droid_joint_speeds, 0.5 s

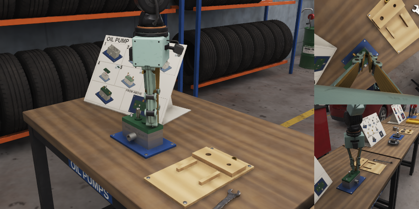R joints -18 45 104 0 31 23, 764 234 102, 0 0 -100, -9 -100 0, 12. Torso joints 163. Base. Camera 873 -644 467, -10 93 -34, 99 11 -1

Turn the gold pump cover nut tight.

[0.00, 0.00, 0.00, -0.01, 0.00, 1.55, 1.00, 0.000, 0.000, 0.000, 0.000]
